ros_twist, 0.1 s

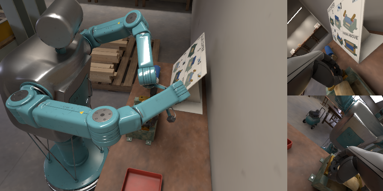R 506 -93 117, 0 0 -100, -99 13 0, 22, tips 15 28 124, 24 65 124, 6 66 125. L 504 83 117, -1 0 -100, -1 -100 0, 22, tips 15 -29 124, 24 -67 126, 6 -64 125. Base. Camera 581 -613 767, -13 72 -68, 98 19 2

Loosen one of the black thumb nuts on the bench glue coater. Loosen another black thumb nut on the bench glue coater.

right_twist: {linear: {x: -0.002, y: 0.004, z: -0.001}, angular: {x: 0.00, y: 0.00, z: -0.27}}
right_gripper: {position: 0.024}
right_thumb: {thumb_x: 0.000, thumb_y: 0.000, thumb_z: 0.000}
right_index: {index_x: 0.000, index_y: 0.000, index_z: 0.000}
right_middle: {middle_x: 0.000, middle_y: 0.000, middle_z: 0.000}
left_twist: {linear: {x: 0.003, y: 0.000, z: 0.001}, angular: {x: 0.04, y: 0.00, z: -0.24}}
left_gripper: {position: 0.023}
left_thumb: {thumb_x: 0.003, thumb_y: 0.009, thumb_z: 0.001}
left_index: {index_x: -0.001, index_y: -0.012, index_z: 0.001}
left_middle: {middle_x: 0.000, middle_y: 0.000, middle_z: 0.000}
cmd_vel: {linear: {x: 0.000, y: 0.000}, angular: {z: 0.00}}
